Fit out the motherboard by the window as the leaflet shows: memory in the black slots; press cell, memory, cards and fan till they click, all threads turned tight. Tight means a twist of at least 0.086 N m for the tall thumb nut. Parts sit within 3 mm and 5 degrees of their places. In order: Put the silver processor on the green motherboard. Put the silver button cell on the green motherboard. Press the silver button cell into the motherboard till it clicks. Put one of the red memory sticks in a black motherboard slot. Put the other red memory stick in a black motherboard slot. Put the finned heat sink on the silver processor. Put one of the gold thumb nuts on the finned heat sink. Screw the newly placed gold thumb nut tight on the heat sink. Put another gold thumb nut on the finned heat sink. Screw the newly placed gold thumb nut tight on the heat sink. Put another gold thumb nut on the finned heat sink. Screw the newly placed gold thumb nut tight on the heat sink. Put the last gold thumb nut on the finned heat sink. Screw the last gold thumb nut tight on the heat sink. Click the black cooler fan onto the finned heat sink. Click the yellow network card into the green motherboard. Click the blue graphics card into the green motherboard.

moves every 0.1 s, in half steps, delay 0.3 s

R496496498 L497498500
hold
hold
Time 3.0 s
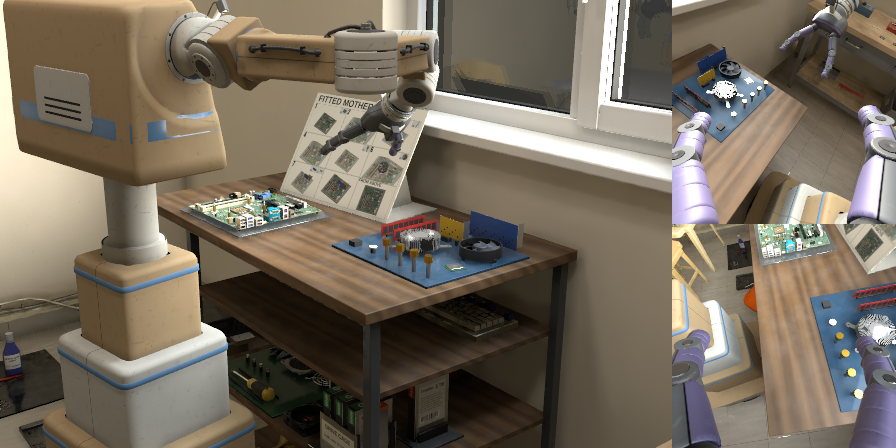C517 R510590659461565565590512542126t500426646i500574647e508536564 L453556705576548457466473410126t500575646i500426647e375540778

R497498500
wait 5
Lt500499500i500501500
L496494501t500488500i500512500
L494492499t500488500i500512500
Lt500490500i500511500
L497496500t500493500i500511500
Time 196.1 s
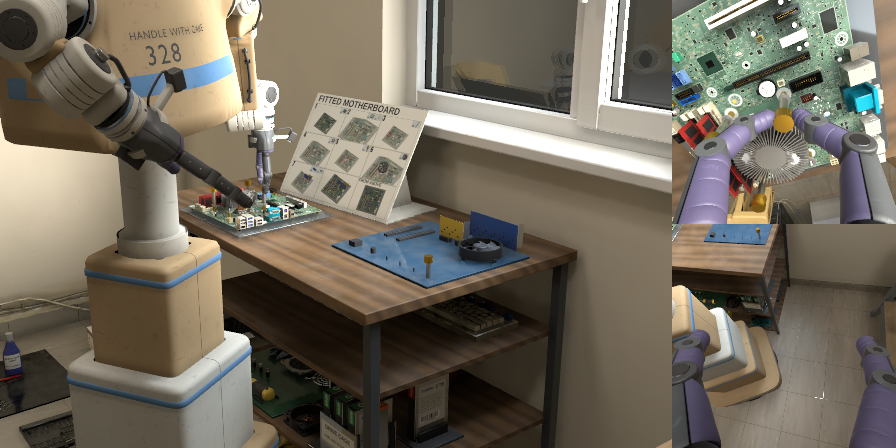C517 R456568518548565559570512430126t500426646i500574647e367516488 L453640782499600500510500400012t500514646i500486646e448579720

L497500503498614499500e489490516
L497500503498614499500e498496506
L499498502498616499500e501498502
L499498502500614500500e499498504
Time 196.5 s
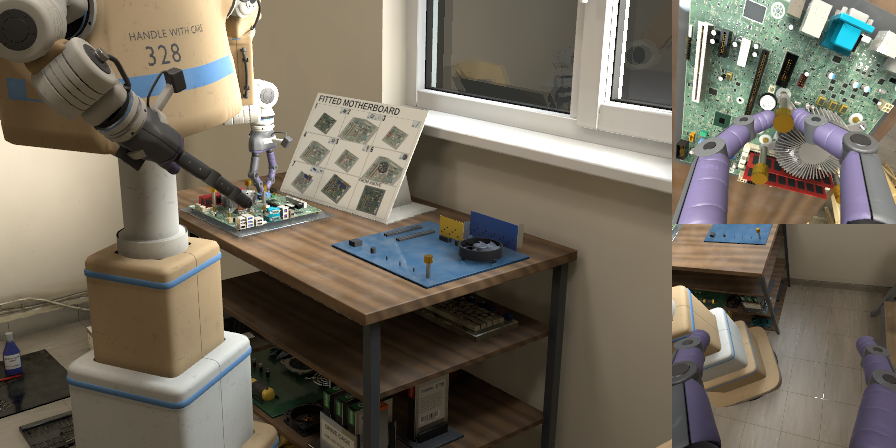C517 R456568518548565559570512430126t500426646i500574647e367516488 L452640782499600501433500425011t500514646i500486645e445576724

L499500502500616500500e497498503
L499500502500616500500e500500500
L499498502499614502500e501500498
L499500502499610502500e501500498
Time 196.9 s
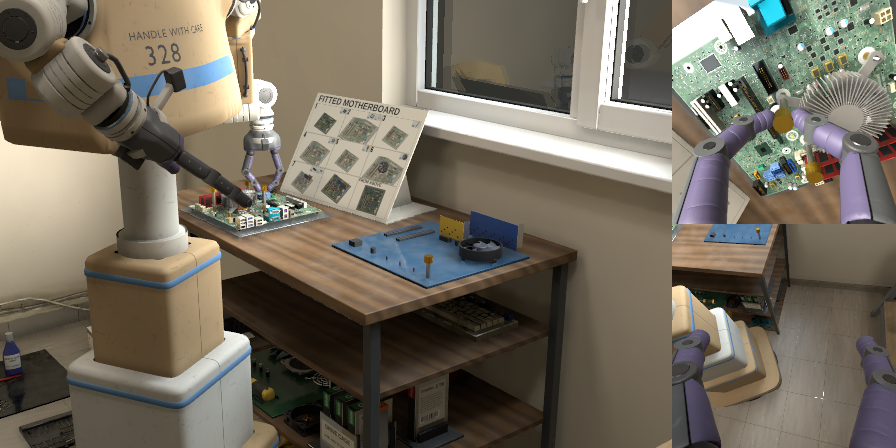C517 R456568518548565559570512430126t500426646i500574647e367516488 L452640782500600500401500488011t500514646i500486646e445576725

L500500500500602500500e500500500
L500498500500590500500e500500500
L500500500500554500500
hold
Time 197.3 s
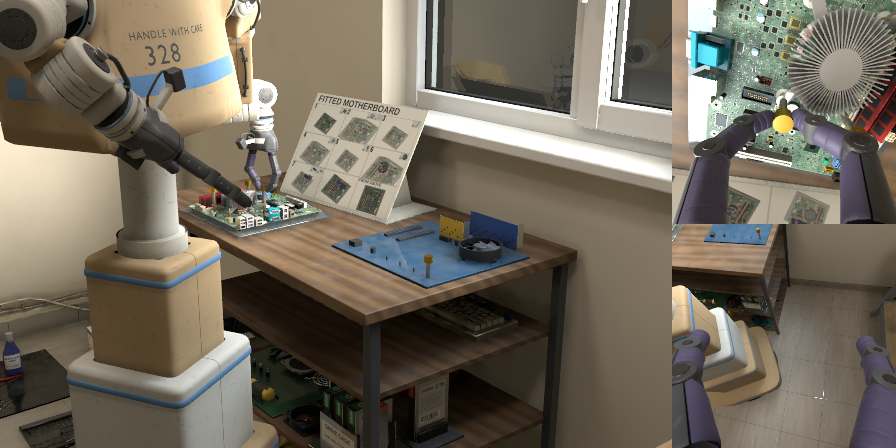C517 R456568518548565559570512430126t500426646i500574647e367516488 L452640782500600500431500572011t500514645i500486645e445576725

hold
hold
L500500500500496500500t500492497i500510497
L500500500500490500500t500501500i500501500
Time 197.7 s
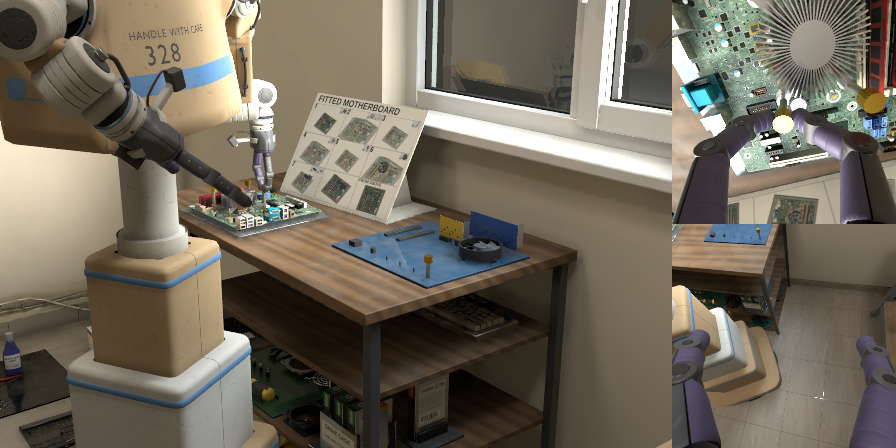C517 R456568518548565559570512430126t500426646i500574647e367516488 L452640782500600500458500591012t500514646i500486645e445576725

L500500500500466500500t500502500i500498500
L500500500500440500500t500503500i500496500
L500498500500414500500
L500498500500396500500
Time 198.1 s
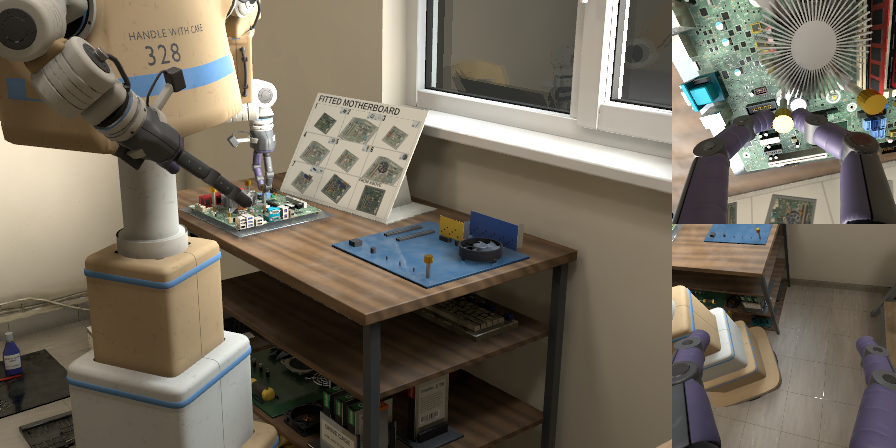C517 R456568518548565559570512430126t500426646i500574647e367516488 L452640782500600500455500589013t500515646i500485646e445576725

L500498500500388500500t500502500
L499498502502388501500t500502500
L498500499499386502500t500502500i500499501
L499498502499386502500
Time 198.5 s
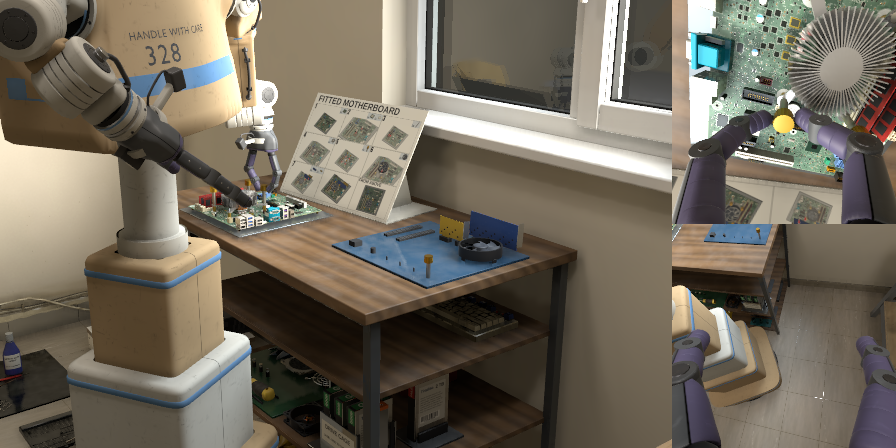C517 R456568518548565559570512430126t500426646i500574647e367516488 L452640782500600500409501541020t500518646i500481646e448579720

L499498502500390500500t500501500
L498500499502390501500
L498500499502390501500
L500498500500388500500
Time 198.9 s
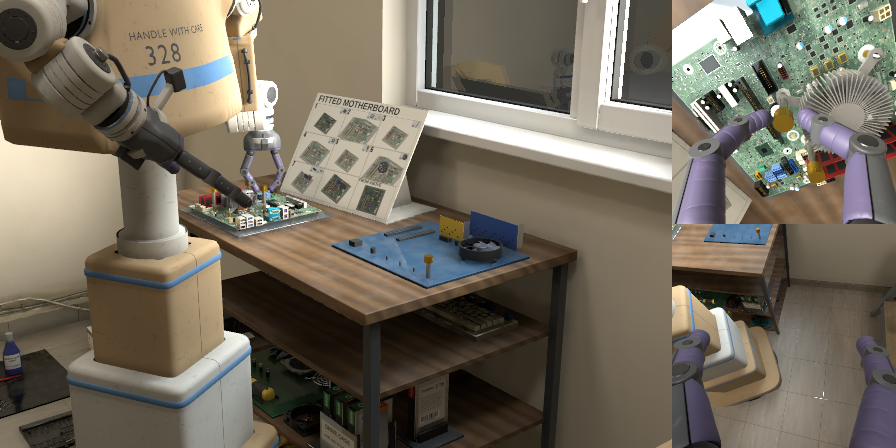C517 R456568518548565559570512430126t500426646i500574647e367516488 L452640782500600499409500460023t500520646i500480647e449581717

L500498500500386500500
L499498502500388500500
L498498501500388500500
L498498501500388500500
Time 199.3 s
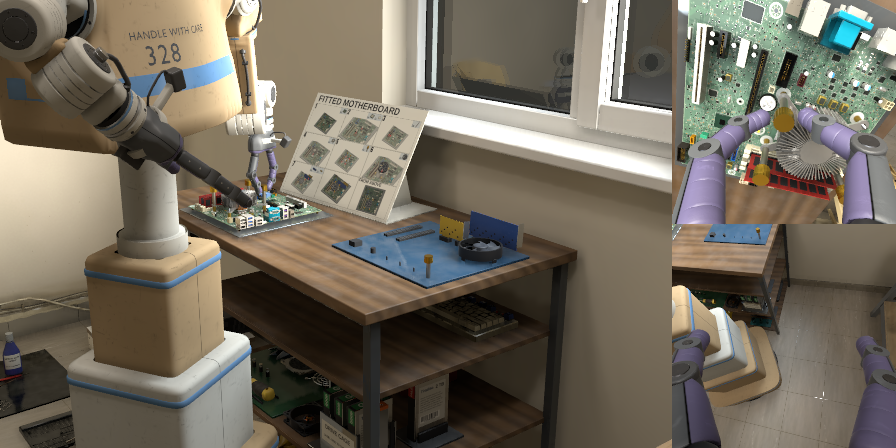C517 R456568518548565559570512430126t500426646i500574647e367516488 L452640782500600500467500406024t500520646i500480647e450581715

L498500499499390502500
L500498500499388502500
L500498500500390500500
L499498502500390500500
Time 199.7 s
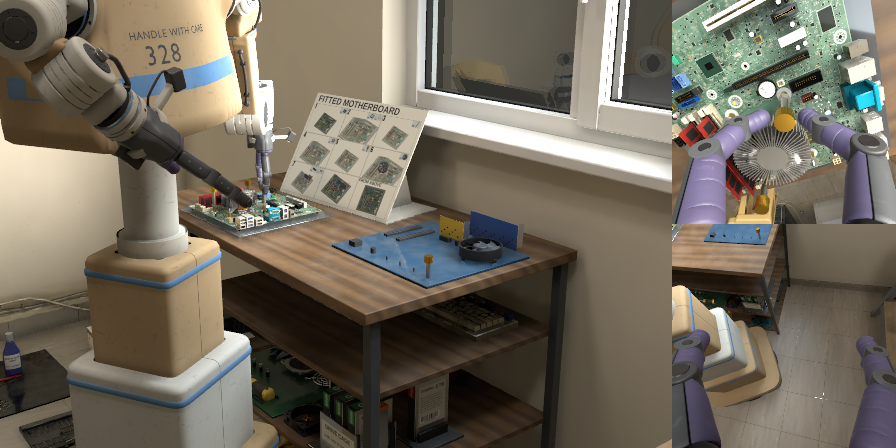C517 R456568518548565559570512430126t500426646i500574647e367516488 L452640782500600500547500412024t500520646i500480647e450581715

L498500501500386500500
L498498501499386502500
L500498500499388502500
L500498500499388502500
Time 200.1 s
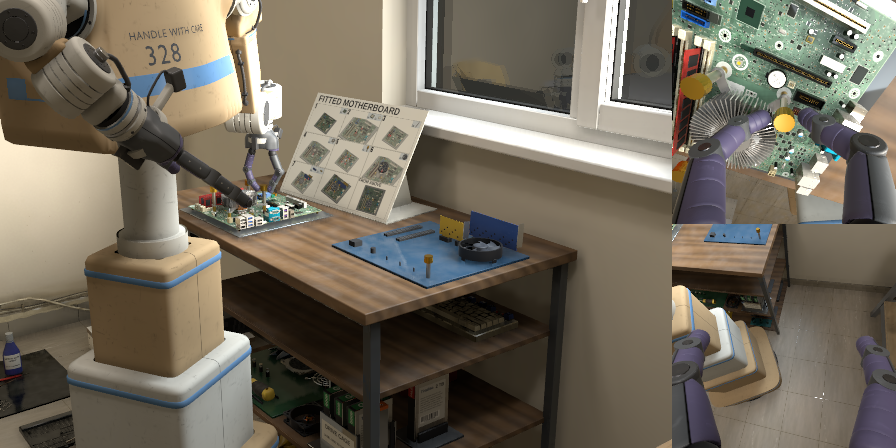C517 R456568518548565559570512430126t500426646i500574647e367516488 L452640782500600500596499473024t500521646i500480647e451580717

L500498500500388500500
L498498501500388500500
L500498500500398500500
L500498500498412501500e509492513
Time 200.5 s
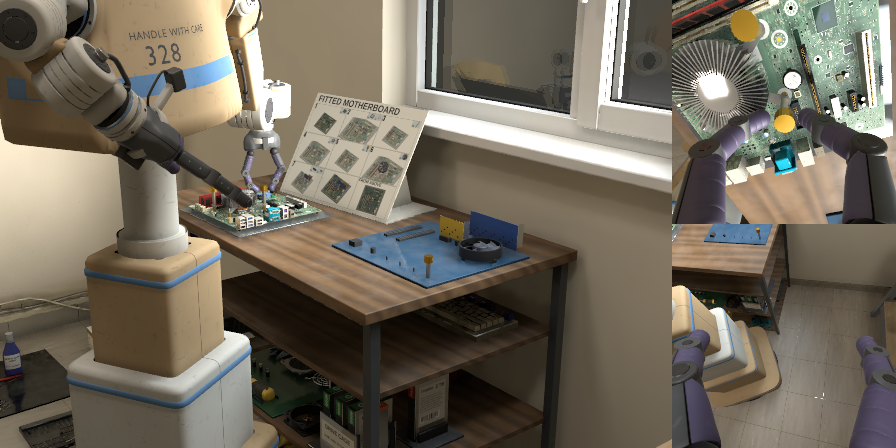C517 R456568518548565559570512430126t500426646i500574647e367516488 L452640782500600500590500543024t500521646i500480647e452579720

L500498500498446501500
hold
L498498501500498500500
hold
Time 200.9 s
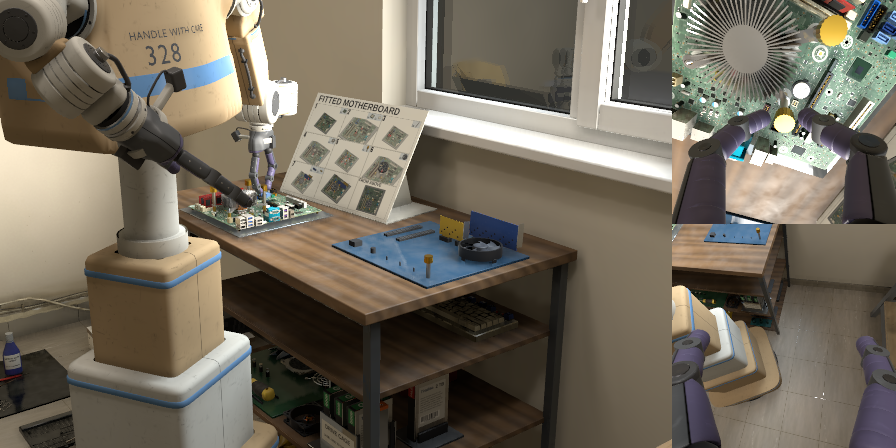C517 R456568518548565559570512430126t500426646i500574647e367516488 L452640782500600500532500595024t500521646i500480647e455576724

hold
Lt500495500i500505500
hold
Lt500495500i500505500
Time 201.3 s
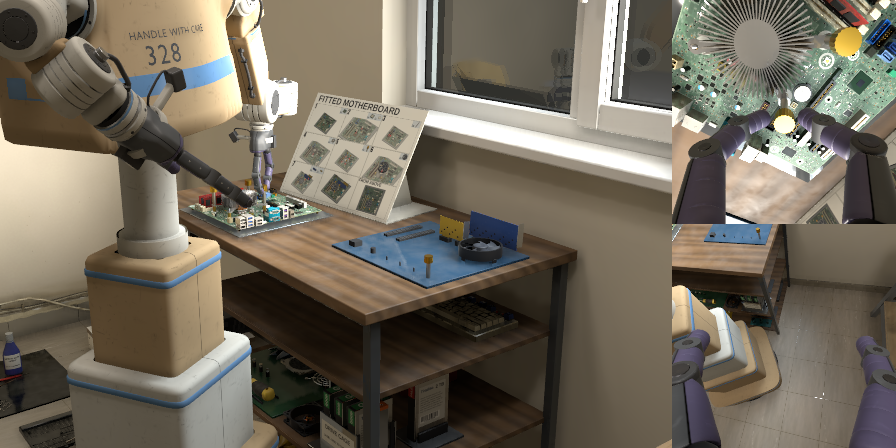C517 R456568518548565559570512430126t500426646i500574647e367516488 L452640782500600500529500596024t500521646i500480647e455576724

Lt500498500i500506500
Lt500498499i500504498
Lt500492497i500512495
Lt500486494i500520491
Lt500485493i500522489
L500498500500504500500t500485494i500522490
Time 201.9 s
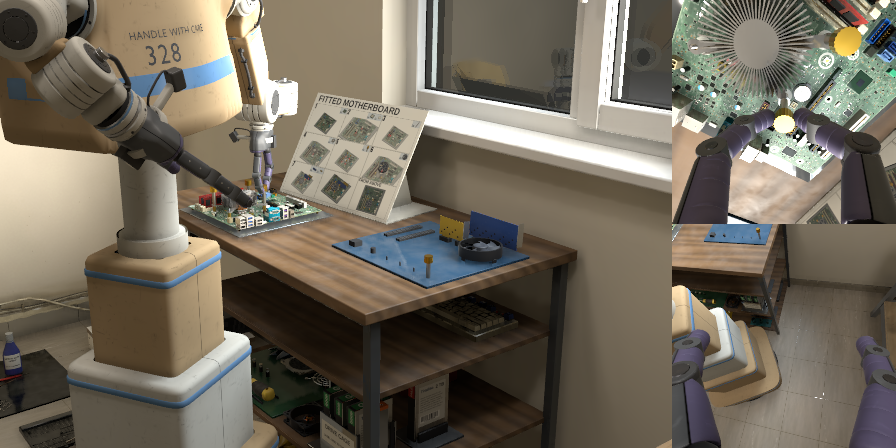C517 R456568518548565559570512430126t500426646i500574647e367516488 L452640782500600500529500596013t500515646i500486646e455576724

L500498500500530500500t500485494
L498498499500560500500
L498498499500586500500
L498498499501604498500
L498498499501612498500
